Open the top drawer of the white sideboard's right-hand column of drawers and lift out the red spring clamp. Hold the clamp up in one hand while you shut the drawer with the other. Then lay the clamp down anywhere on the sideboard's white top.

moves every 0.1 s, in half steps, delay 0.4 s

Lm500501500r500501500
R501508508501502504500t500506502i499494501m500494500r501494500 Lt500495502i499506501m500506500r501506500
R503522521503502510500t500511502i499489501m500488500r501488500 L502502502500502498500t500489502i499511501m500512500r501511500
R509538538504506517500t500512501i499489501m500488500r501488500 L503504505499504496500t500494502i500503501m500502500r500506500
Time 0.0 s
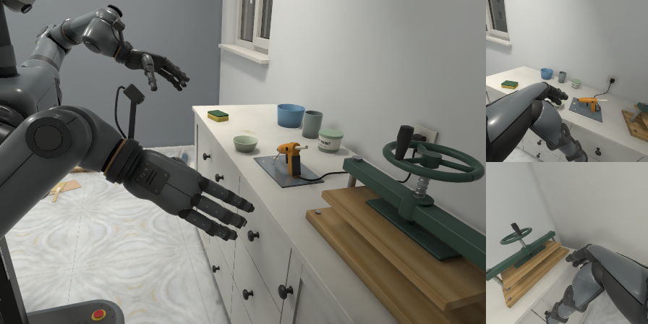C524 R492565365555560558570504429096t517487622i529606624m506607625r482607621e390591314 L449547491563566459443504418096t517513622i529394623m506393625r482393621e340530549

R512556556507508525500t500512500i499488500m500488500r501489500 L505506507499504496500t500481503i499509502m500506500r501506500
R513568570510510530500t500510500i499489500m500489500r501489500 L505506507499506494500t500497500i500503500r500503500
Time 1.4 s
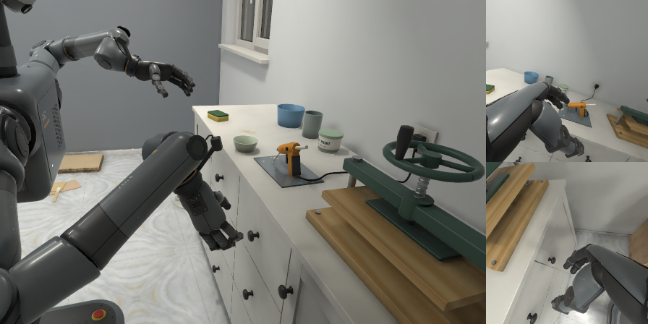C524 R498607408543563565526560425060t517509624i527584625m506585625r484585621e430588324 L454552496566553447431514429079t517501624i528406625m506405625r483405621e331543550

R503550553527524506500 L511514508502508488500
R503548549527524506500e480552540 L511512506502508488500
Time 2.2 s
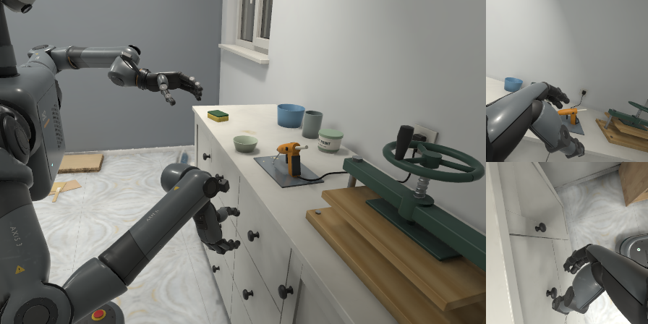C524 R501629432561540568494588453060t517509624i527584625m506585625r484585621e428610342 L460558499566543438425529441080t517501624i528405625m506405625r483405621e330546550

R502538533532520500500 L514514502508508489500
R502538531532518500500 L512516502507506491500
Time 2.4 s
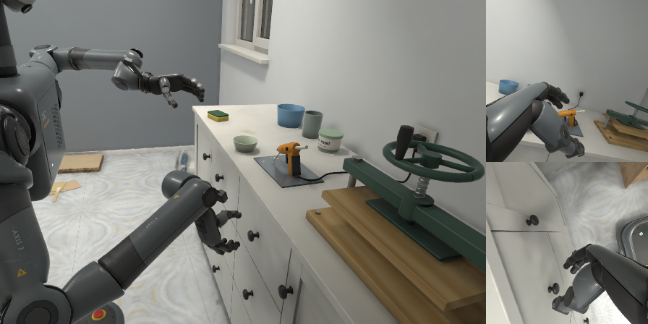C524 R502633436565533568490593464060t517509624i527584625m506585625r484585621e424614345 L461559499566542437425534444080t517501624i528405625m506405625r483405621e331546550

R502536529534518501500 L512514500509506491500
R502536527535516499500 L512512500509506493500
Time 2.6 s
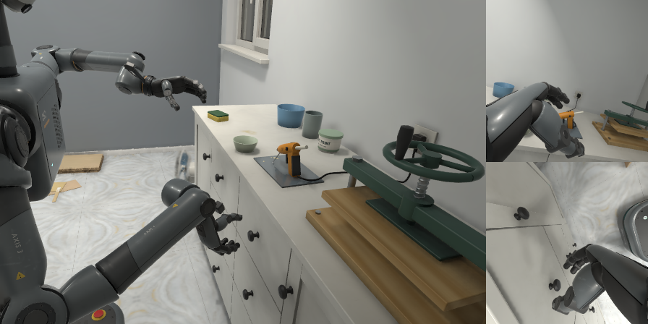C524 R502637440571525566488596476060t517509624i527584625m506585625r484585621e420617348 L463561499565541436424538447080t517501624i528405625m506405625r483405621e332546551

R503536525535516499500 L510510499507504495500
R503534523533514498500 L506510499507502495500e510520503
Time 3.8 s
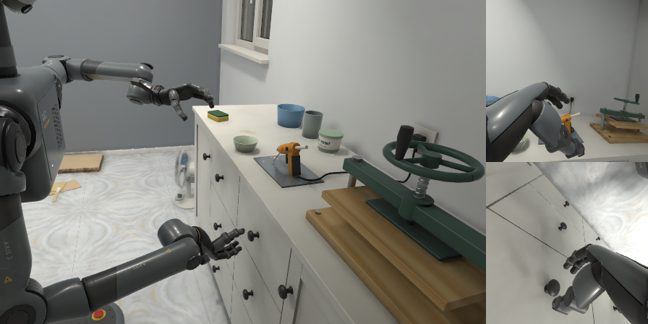C524 R504651451585493552489594531060t517509624i527584625m506585625r484585621e405626358 L467566499565542436425552458080t517501624i528405625m506405625r483405621e338554553

R512500504t500501500i500497500m500497500r500497500
R523498509t500503500i500495500m500495500r500495500
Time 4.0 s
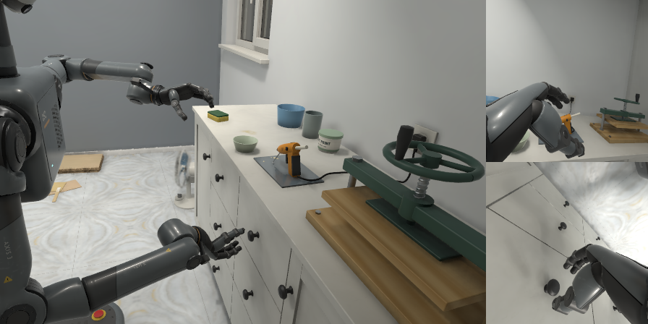C524 R504651452585493552489594531060t517509624i527584625m506585625r484585621e405626359 L467566499565542436425552458080t517501624i528405625m506405625r483405621e338553553

R530498514m500495500
R532500515t500503500i500495500m500495500r500495500
R529498510t500503500i500495500m500495500r500495500
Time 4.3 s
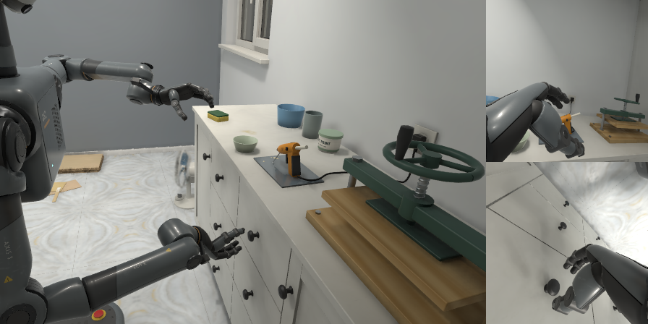C524 R504651452585493552489594531060t517509624i527584625m506585625r484585621e405626359 L467566499565542436425552458080t517501624i528405625m506405625r483405621e338553553

R521498507t500503500i500495500m500495500r500495500
R512500504t500504500i500495500m500495500r500495500
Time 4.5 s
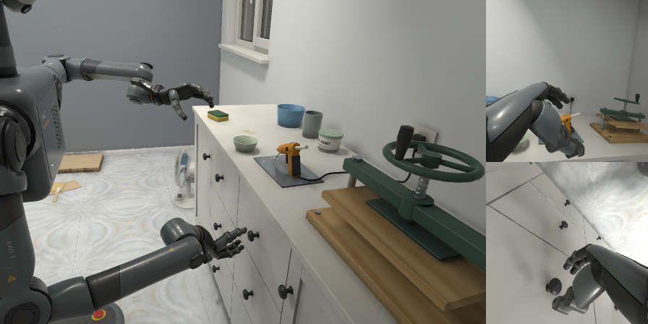C524 R508651453585493552489594531055t517510624i527581625m506582625r484582621e409626361 L467566499565542436425552458080t517501624i528405625m506405625r483405621e338553553

Rt500504500i500495500m500495500r500495500
Rt500504500i500495500m500495500r500495500
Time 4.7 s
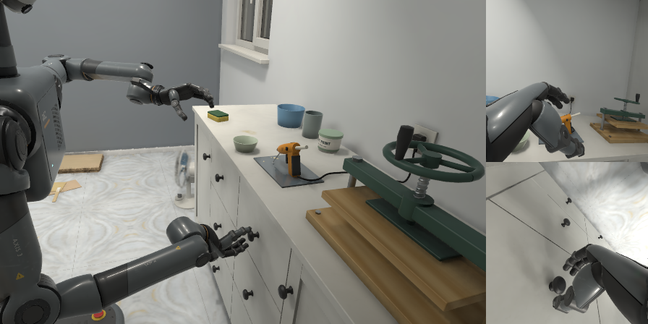C524 R510651454585493552489594531052t517511624i527579625m506580625r484580621e411625362 L467566499565542436425552458080t517501624i528405625m506405625r483405621e338553553

R500498500t500505500i500495500m500495500r500495500
Rt500506500i500495500m500495500r500495500
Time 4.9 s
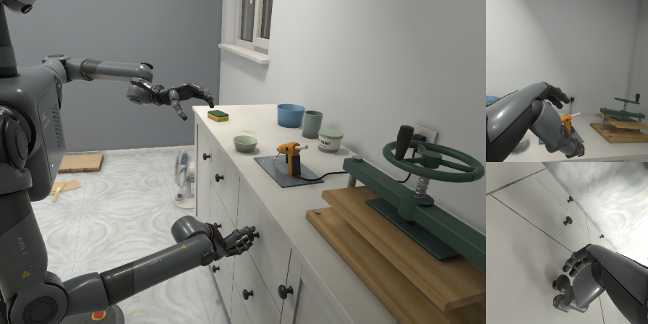C524 R513651455585493552489594531046t517513624i526575625m506576625r485576621e413625363 L467566499565542436425552458080t517501624i528405625m506405625r483405621e338553553

Rt500506500i500495500m500495500r500495500
Rt500503500i500495500m500495500r500495500
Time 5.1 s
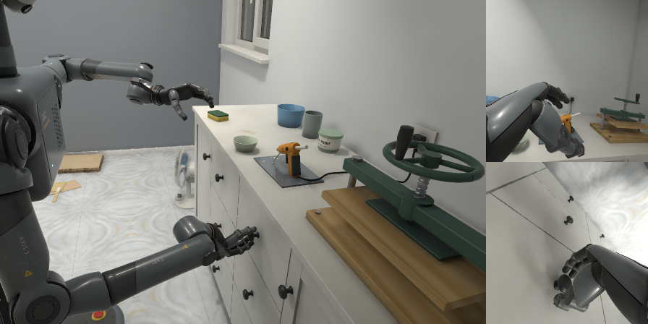C524 R513651455585493552489594531040t517516624i526572625m506572625r485573621e413625363 L467566499565542436425552458080t517501624i528405625m506405625r483405621e338553553

Rt500501500i500499500m500495500r500494500
Rm500494500r500494500
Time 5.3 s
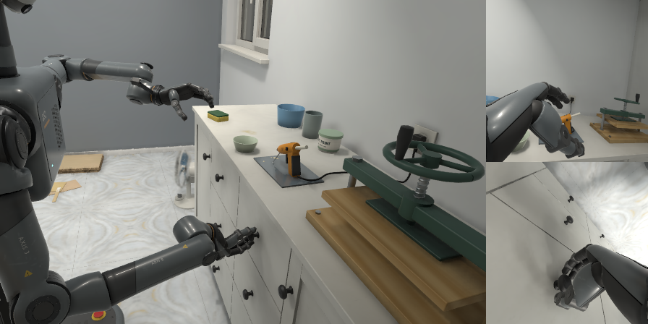C524 R513651455585493552489594531034t517519624i526569625m506569625r485570621e413625363 L467566499565542436425552458080t517501624i528405625m506405625r483405621e338553553

Rt500511498i500494499m500498499r500495500
Rt502523494i499487496m500496497
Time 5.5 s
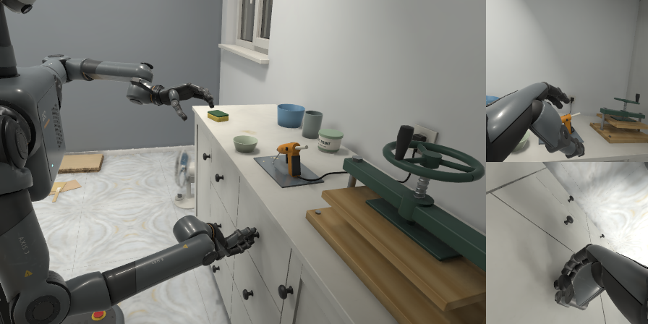C524 R513651455585493552489594531030t517521624i525567625m506566625r486567621e413625363 L467566499565542436425552458080t517501624i528405625m506405625r483405621e338553553

Rt502529491i499484495m500494496
hold
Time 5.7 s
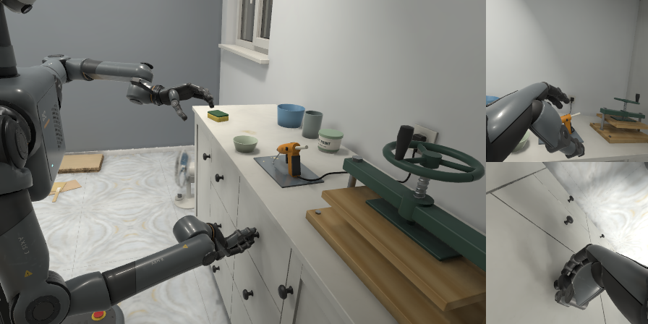C524 R513651455585493552489594531029t517520624i525567625m506564625r486563621e413625363 L467566499564542436425552458080t517501624i528405625m506405625r483405621e338553553

Rt503529491i499482494m500491497r500499500
Rt503532489i498480493
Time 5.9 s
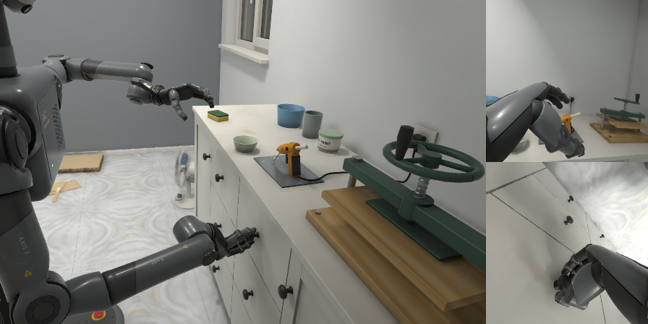C524 R513651455585493552489594531028t517521624i525566625m506564625r486560621e413625363 L467566499564542436425552458080t517501624i528405625m506405625r483405621e338553553

Rt504535487i498478492m500489496
R496502499t504537486
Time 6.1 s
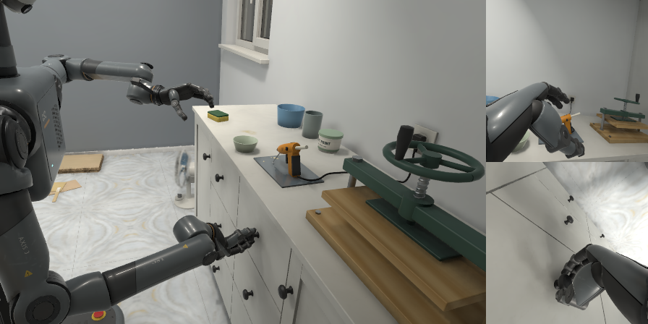C524 R514651455585493552489594531026t517523624i525566625m506564624r486559621e413625363 L467566499564542436425552458080t517501624i528405625m506405625r483405621e338553553

R486502496 L504506499506502499500
R471502492 L510514497513504496500
R452502485 L515520494521508493500
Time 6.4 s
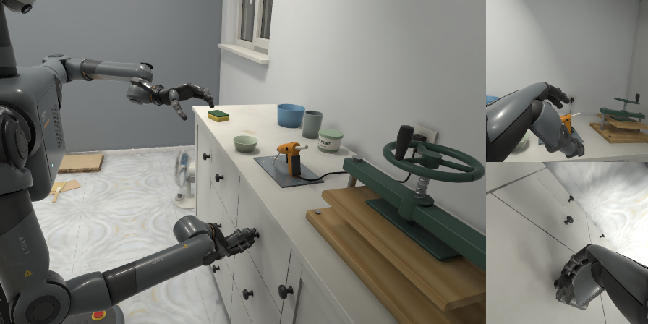C524 R514651455585493552489594531026t517523624i525566625m506564625r486558621e413625363 L467566499564542436425552458080t517501624i528405625m506405625r483405621e338553553

R430502478 L514526490527508494500
R409502471 L512528486533508498500
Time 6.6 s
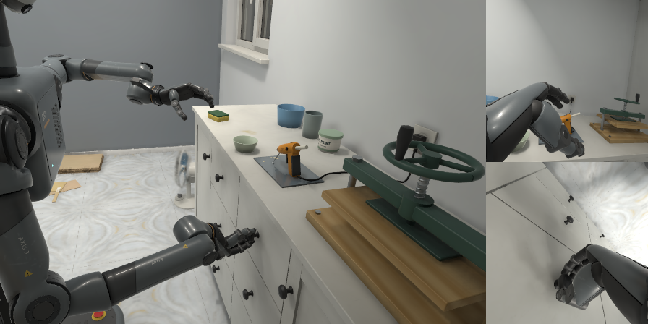C524 R513650455585492552489594531025t517524624i525566625m506564625r486558621e413625363 L468567499564543436425552460080t517501624i528405625m506405625r483405621e338553554

R401502468 L512528486536508503500
R398502466 L512528487538508505500
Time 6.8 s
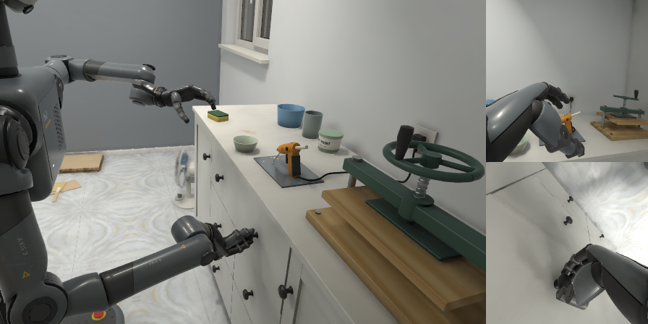C524 R511650454585492552489594531025t517524624i525567625m506564625r486558621e410626362 L470569499564546438425557465080t517501624i528405625m506405625r483405621e340554554

R396502465 L507538491535506511500
R394502465 L497550495532502517500
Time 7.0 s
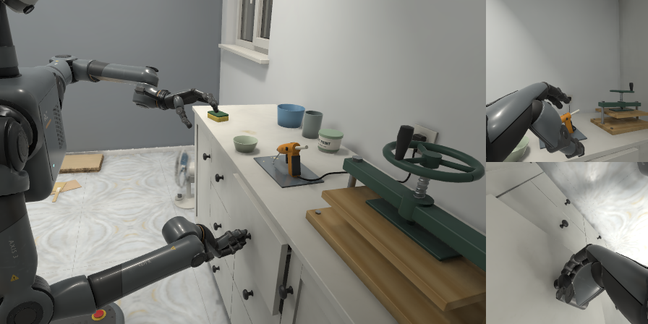C524 R502650451585493552489594531025t517524624i525567625m506564625r486558621e402626359 L471573497562552442425561475080t517501624i528405625m506405625r483405621e344552555

R394502465 L492552497533502521500
R394502465 L504514488535506513500
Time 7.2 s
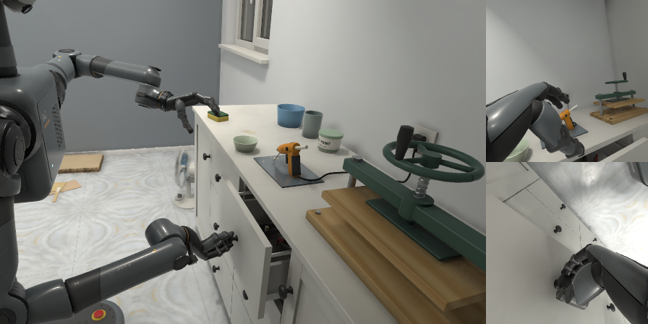C524 R492650448585493552489594531025t517524624i525567625m506564625r486558621e393625355 L473576496559561448423563486080t517501624i528405625m506405625r483405621e348545555

R394502465 L508498483537508511500
R394502465 L502510484536508515500
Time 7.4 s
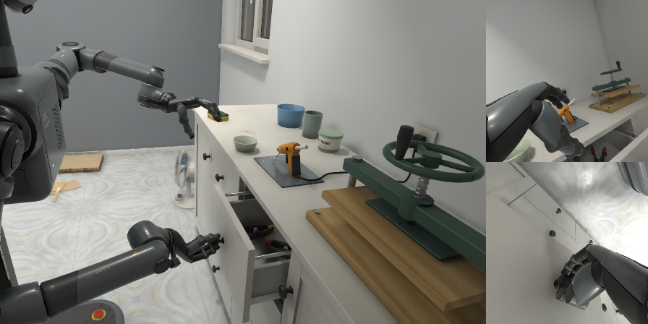C524 R482650444585493552489594531025t517524624i525567625m506564625r486558621e383623351 L473582496555570455420559494080t517501624i528405625m506405625r483405621e352540555

R394502465 L496522487534506519500
R398502466 L495524491532506520500
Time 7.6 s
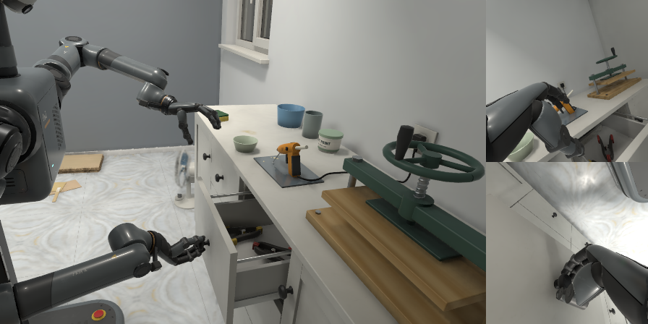C524 R472650441585493552489594531025t517524624i525567625m506564625r486558621e373619348 L473585495551578463417555502080t517501624i528405625m506405625r483405621e355536555

R403502469 L495524493529504522500
R417502472 L495524493528504520500
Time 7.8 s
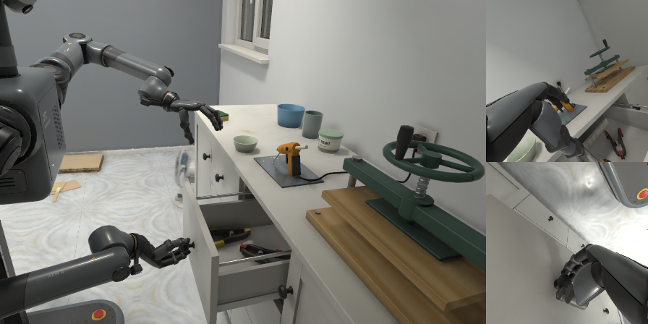C524 R462650437585493552489594531025t517524624i525567625m506564625r486558621e364614344 L474586494545585473414549512080t517501624i528405625m506405625r483405621e358535555

R431502476 L495520493526504518500
R446502482 L497514495520502515500
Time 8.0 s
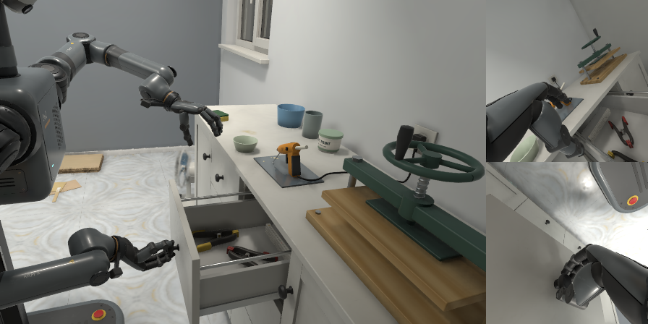C524 R452650434585493552489594531025t517524624i525567625m506564625r486558621e356607341 L473589493538591483411541519080t517501624i528405625m506405625r483405621e362535555

R459502486 L496508497513502512500
R475502492 L498504500
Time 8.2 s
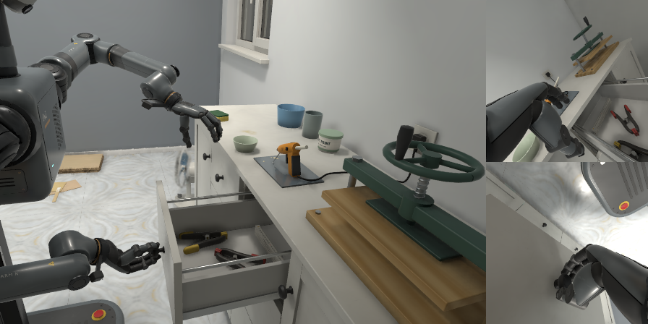C524 R445650432585493552489594531025t517524624i525567625m506564625r486558621e353604340 L473591493532594490409534522080t517501624i528405625m506405625r483405621e364535555

L498502500502500500500
L498500500
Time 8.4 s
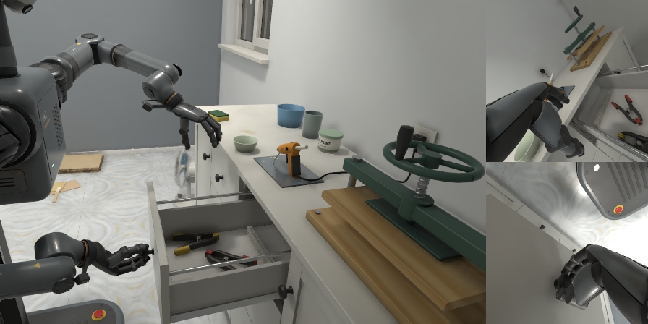C524 R438650430585493552489594531025t517524624i525567625m506564625r486558621e347596337 L472593493525597499407524527080t517501624i528405625m506405625r483405621e370535555

hold
L500498500t500498500i500502500m500502500r500502500
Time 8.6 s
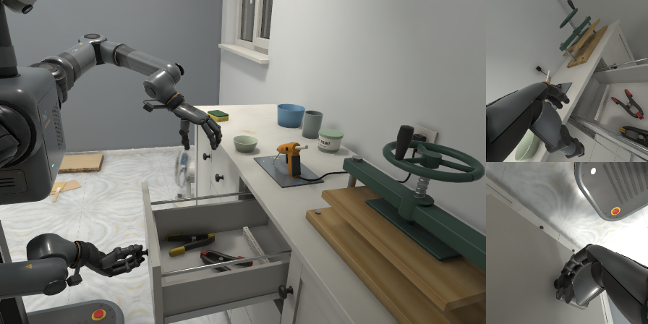C524 R436650429585493552489594531025t517524624i525567625m506564625r486558621e346595336 L472594493522598501406521528080t517501624i528405625m506405625r483405621e371535555

L506506499500494502500t500495500
L517514494497488504500t500498500
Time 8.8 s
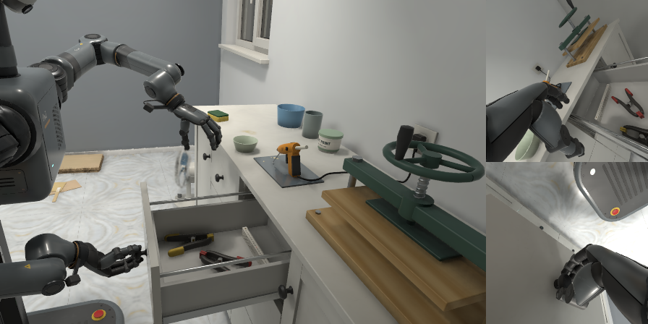C524 R436650429585493552489594531025t517524624i525567625m506564625r486558621e346594336 L472594493522597502406521528080t517501624i528405625m506405625r483405621e371535555

L528524490494480503500t500494500i500503500m500502500r500501500
L536534487494472503500t500501500i500501500m500501500
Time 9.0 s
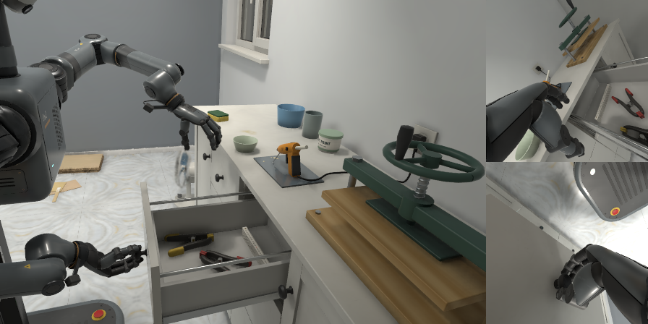C524 R436650429585493552489594531025t517524624i525567625m506564625r486558621e346594336 L472594493522597502406521528079t517501624i528406625m506405625r483405621e371535555

L537540483494468503500
L537542479493466505500i500499500
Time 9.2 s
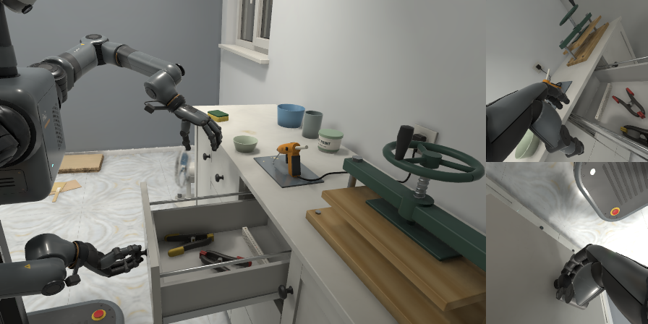C524 R436650429585493552489594531025t517524624i525567625m506564625r486558621e346594336 L473596492521598502405520524075t517498624i528407625m506407625r483407621e374536554

L532544474493466505500
L528544472493464505500
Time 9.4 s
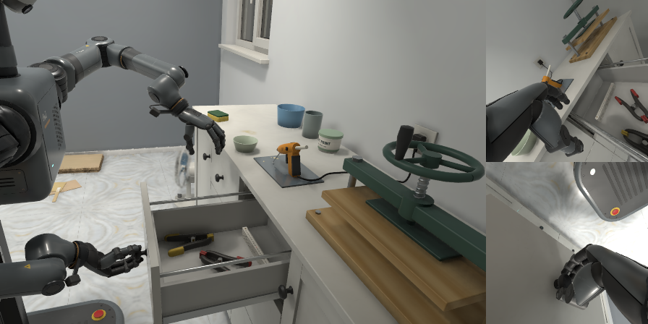C524 R436650429585493552489594531025t517524624i525567625m506564625r486558621e346594336 L477599491519598501403519513072t517496624i528409625m506408625r483407621e380538554

L522546471493464505500
L518548468494464503500
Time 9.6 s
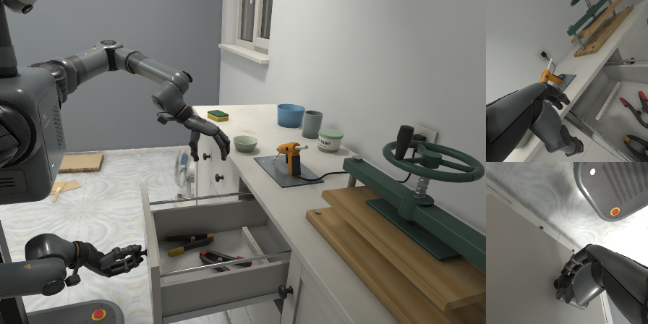C524 R436650429585493552489594531025t517524624i525567625m506564625r486558621e346594336 L481604489517599500401517500074t517498624i528408625m506408625r483407621e388540552

L515548464494466503500
L511550461493466505500
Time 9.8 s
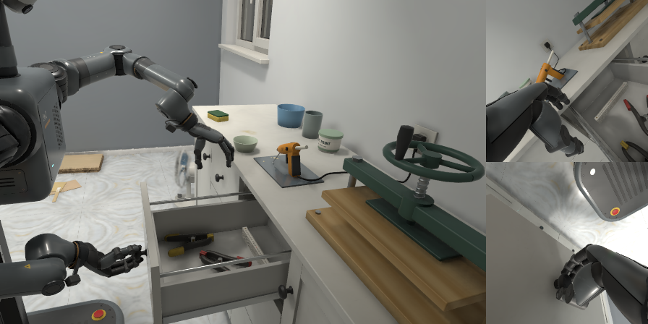C524 R436650429585493552489594531025t517524624i525567625m506564625r486558621e346594336 L485609486515599500402515487074t517499624i528408625m506408625r483407621e396544549

L508552459495466505500
L504552456495464503500
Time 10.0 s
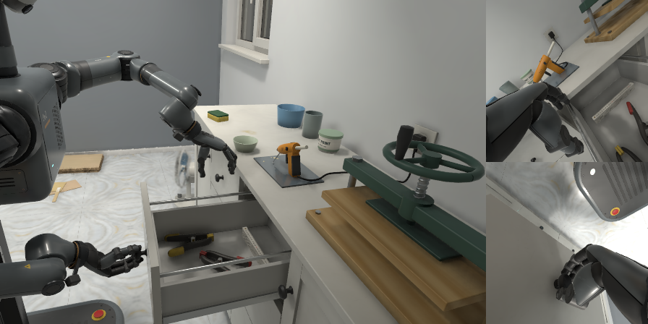C524 R436650429585493552489594531025t517524624i525567625m506564625r486558621e346594336 L487614482513599499404513473074t517499624i528408625m506408625r483407621e403548545

L501554452495464503500
L501556452495464503500
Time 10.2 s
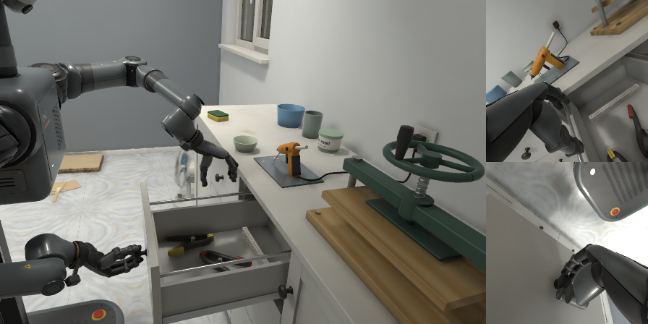C524 R436650429585493552489594531025t517524624i525567625m506564625r486558621e346594336 L488620478512599498408510461074t517499624i528408625m506408625r483407621e409552541

L499556447495466503500
L497560445496466501500
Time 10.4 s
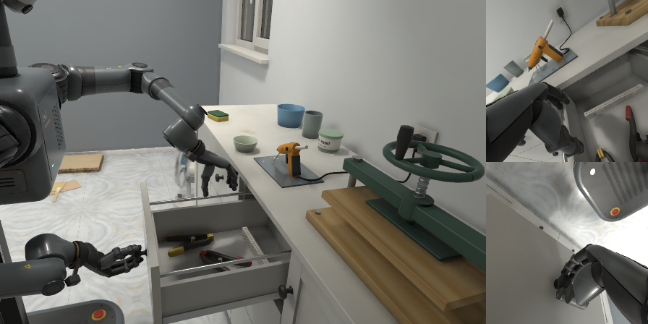C524 R436650429585493552489594531025t517524624i525567625m506564625r486558621e346594336 L489624475510599498413508452074t517499624i528408625m506408625r483407621e413554538

L498564443496464501500
L502564442496464501500
